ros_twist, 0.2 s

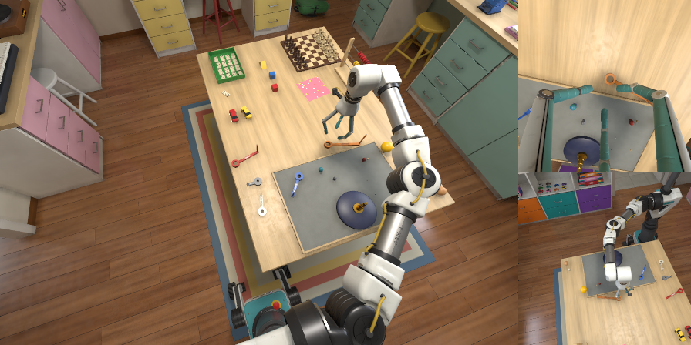R 698 -518 139, 0 0 -100, -28 -96 0, 54, tips 0 -33 200, 29 16 200, -29 16 200. Base. Camera 265 -28 925, 40 -12 -91, -31 -95 -1

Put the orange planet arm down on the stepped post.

twist: {linear: {x: 0.010, y: -0.036, z: -0.212}, angular: {x: 0.00, y: 0.00, z: 0.00}}
gripper: {position: 0.054}
thumb: {thumb_x: 0.000, thumb_y: 0.000, thumb_z: 0.000}
index: {index_x: 0.000, index_y: 0.000, index_z: 0.000}
middle: {middle_x: 0.000, middle_y: 0.000, middle_z: 0.000}
cmd_vel: {linear: {x: 0.000, y: 0.000}, angular: {z: 0.00}}
